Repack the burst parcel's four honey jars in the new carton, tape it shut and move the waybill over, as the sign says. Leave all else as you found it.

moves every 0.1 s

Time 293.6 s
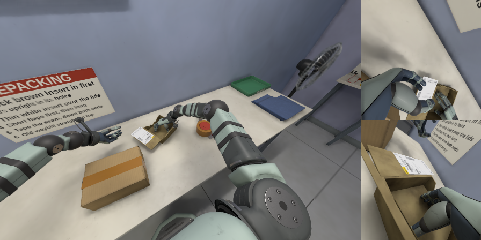C546 R472658375490598482402493517081t511488601i518588605m504589605r490590602e536575333 L421623351570513570529405489030t513482604i520439605m505439605r492466555e391571247 E470546

R507506487498495499500
R506506490498497499500t503498499
hold
R503506496499499499500
Rt503497499m500498501
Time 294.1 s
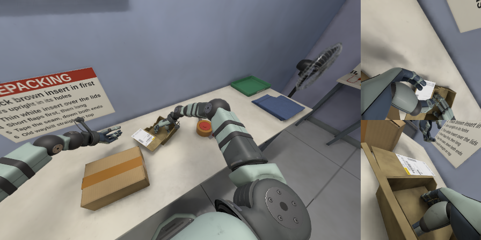C546 R473658373490598481401493513081t512489601i518588605m504591605r490590602e537574333 L421623351570513571529405489030t513482604i520439605m505439605r492466555e391571247 E470546

hold
L501500500500501500500
Rm499498501 L500505502499504500500
L498512506498507501500
L497517508498509502500
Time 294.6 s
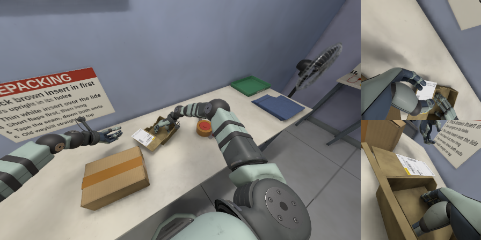C546 R473658373490598481401492512081t512488601i518588605m504590605r490590602e537574333 L421626353573515566529405489030t513482604i520439605m505439605r492466555e393572250 E470546

L498518509498510503500
Rm499498501 L498521509497510503500
L499523509497509502500
Rm499497501 L500525506499506501500
L502525502500503501500
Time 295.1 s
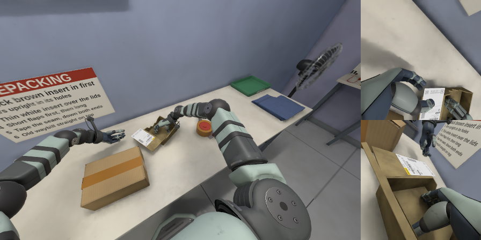C546 R473658373490598481401492512081t512488601i518588605m504590605r490590602e537574333 L420638357583520553531406488030t513482604i520439605m505439605r492466555e403577261 E470546

Rt503498499 L502523500
L502519500
L502512499
L501503499500500500500
hold
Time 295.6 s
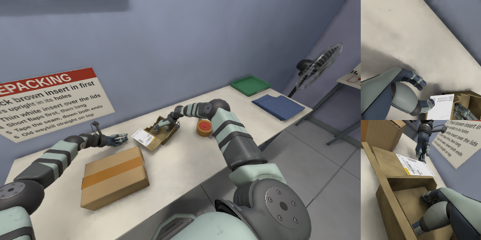C546 R473658373490598481401492512081t513488601i518588605m504590605r490590602e537574333 L421646357583521552531406488030t513482604i520439605m505439605r492466555e406583263 E470546

hold
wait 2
L500500498
Rm499497500 L499500498
hold
hold
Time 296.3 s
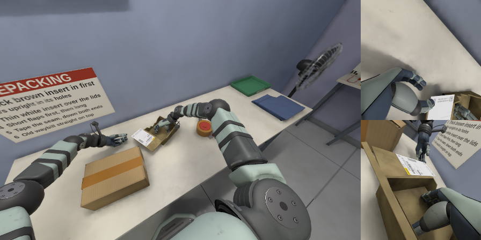C546 R473658373490598481401492512081t513488601i518588605m504590605r490590602e537574333 L421646357583521552531406488030t513482604i520439605m505439605r492466555e406583263 E470546

hold
L508500500
L515501502
R504506496 L518501504
Rm499497502 L516500504
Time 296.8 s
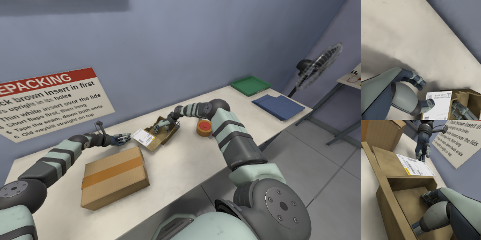C546 R473658372490598481401492512081t513488601i518588605m503590605r490590602e537574333 L426647358583521552531406488030t513482604i520439605m505439605r492466555e407583264 E470546

L515500503
L514500502
R503507497 L509500501
Rm499496501
R503506497
hold
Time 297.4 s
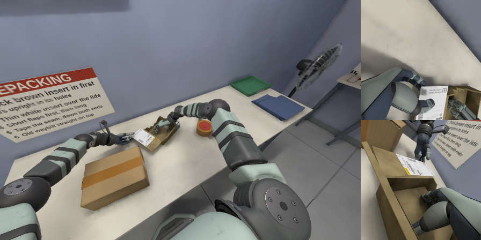C546 R473658373490598481401492512081t513488601i518588605m504590605r490590602e537574333 L430647360583521552531406488030t513482604i520439605m505439605r492466555e409583266 E470546

Rt502498500 Lt500499500i500501500m500501500
Lt500496500i500504500m500505500
hold
Lt500496500i500504500m500505500
Lt500497500i500504500m500505500
Lt500497500i500504500m500505500
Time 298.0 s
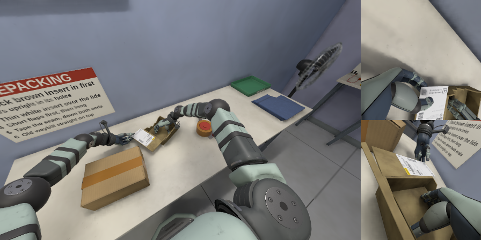C546 R473658373490598481401492512081t513487601i518588605m504589605r490590602e537574333 L430647360583521552531406488020t513477604i520444605m505445605r492466555e409583265 E470546

Lt500497500i500504500m500505500
Rm498497501 Lt500497500i500504500m500505500
Lt500497500i500504500m500505500
Rt501498500 Lt500496500i500504500m500505500
Rt501498499 Lt500496500i500504500m500505500
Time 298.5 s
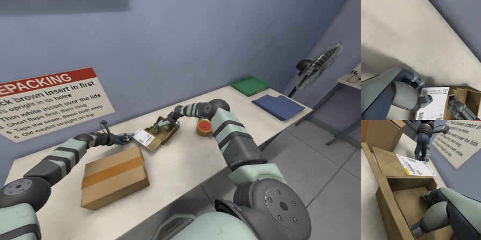C546 R473658373490598481401492512081t513487601i518588605m503589605r490590602e537574333 L430647360583521552531406488009t513473604i520450605m505453605r492466555e409583265 E470546

Lt500496500i500504500m500505500
Lt500496500i500505500m500504500
Lt500496500i500505500
Lt500496500i500505500
Rm499497500 Lt500498500i500503500
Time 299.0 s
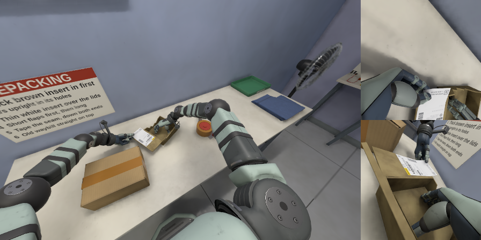C546 R473658373490598481401492512081t512487601i518588605m503589605r490590602e537574333 L430647360583521552531406488000t513468605i520456606m505458606r492466555e409583266 E470546

Lt500493497i499503498m500504497
Lt501486494i498506496m499508495r500500498
Lt502481491i498508495m499510494
R504506497m499498501 Lt502482492i498508496r500500497
L501497498501501501500t502483493
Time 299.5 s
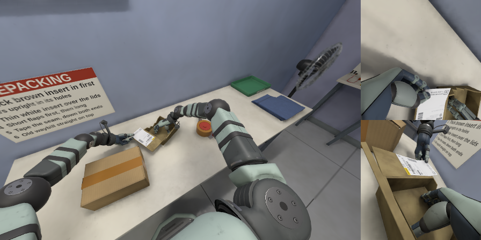C546 R473658372490598481401492512081t512487601i518588605m503590605r490590602e537574333 L430647360583521552531406488000t513466604i520457604m503459604r492466553e409583265 E470546

L501495497502501503500r500500498
L502494497502500503500r500500498
L502495497502500503500
Rm499498502 L502495497502500503500r500500498
L503494497502500503500
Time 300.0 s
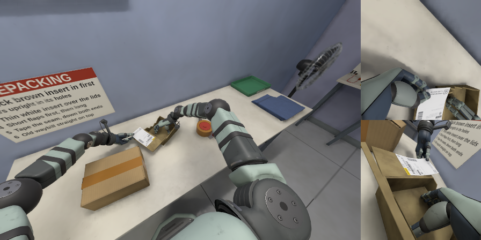C546 R473658372490598481401492512081t512487601i518588605m504590605r490590602e537574333 L431644359582523552536408484000t513466604i520457605m503459604r492466550e406580264 E470546

L503494498502500503500t501483493r500499498
L503495498502500504500
L503495498502500504500
L503495497502500503500
Rm498498500 L503495497502500503500r500499499
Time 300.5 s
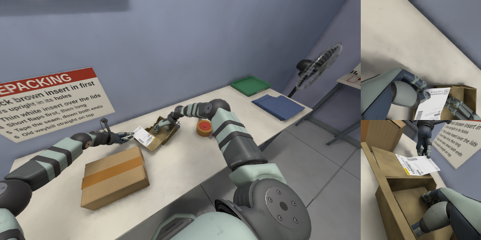C546 R473658373490598481401492512081t512487601i518588605m504589606r490590602e537574333 L432642359580526554542411481000t513466604i520457605m503459604r492465548e404577262 E470546

L503495497503501503500
L504493497503501504500
L505492496503500504500
L506490496503500504500
L506489495503500504500
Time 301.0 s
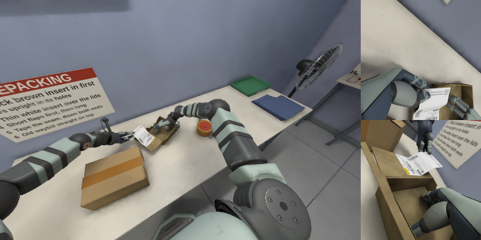C546 R473658372490598481401492512081t512487601i518588605m504589605r490590602e537574333 L434638357579528555548415476000t513466604i520457605m503460604r492464547e401574260 E470546

L505489495503500504500t500484493i497510496r500499499
L505489496503500504500
L505489496503500505500
Rm498499501 L505489495503500504500
L505488495503500504500
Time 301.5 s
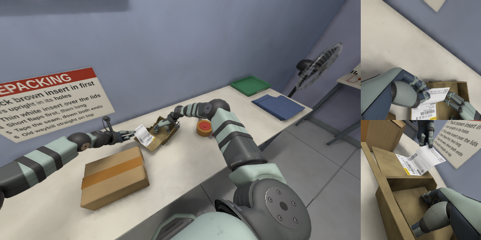C546 R473658372490598481401492512081t512487601i518588605m504590605r490590602e537574333 L437633355576532556554421471000t512466604i518458605m502459605r492464546e399569257 E470546

L504486495503500504500
L504483496503499504500t501483492i499508496m502511493
Rt501498499m498498501 L506481496502500503500t503483492m501507496
L506476496501500502500i499507497
L505470496501500501500
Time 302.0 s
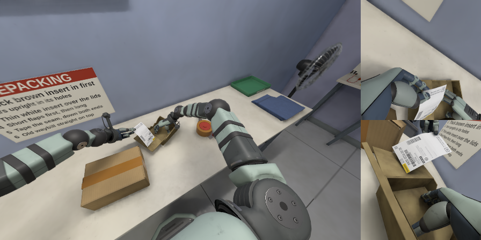C546 R473658373490598481401492512081t513488601i518588605m503590605r490590602e537574333 L439625353574534558559426468000t512466604i519457605m502460604r492463546e399562255 E470546

L505466497
L504466497e501486496
L503471498t502484493i499509496
L502478498
L502488499
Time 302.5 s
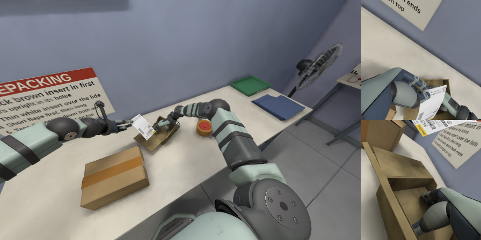C546 R473657373490598481401492512081t513488601i518588605m503590605r490590602e537574333 L441607352574534558559426468000t513466603i520457605m502460604r492463546e399554253 E470546

hold
L501500499
Rm499497501
L500499499t500483493m502508495
L497498495501497499500
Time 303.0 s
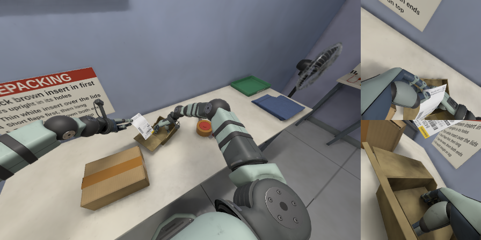C546 R473658373490598481401492512081t513488601i518588605m503590605r490590602e537574333 L442606352574534558559426468000t513466604i520457605m503460604r492463546e399553252 E470546

L493495490501493499500
L490493486502490498500
L489492483502489498500m498507496
Rt500498499 L488492483502488498500
L488492483502488498500
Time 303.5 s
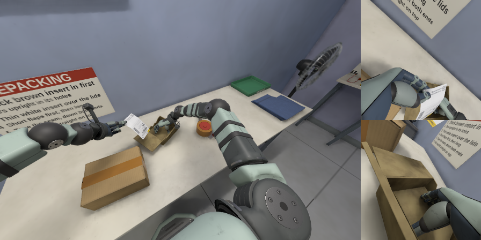C546 R473658373490598481401492512081t513488601i518588605m503590605r490590602e537574333 L436603345564529571562425476000t514466604i520457605m507460604r492463546e394552245 E470546

L489492483503488498500
L489491483503488498500
L489491483502488498500
L489492483502488498500
L489492483502488498500
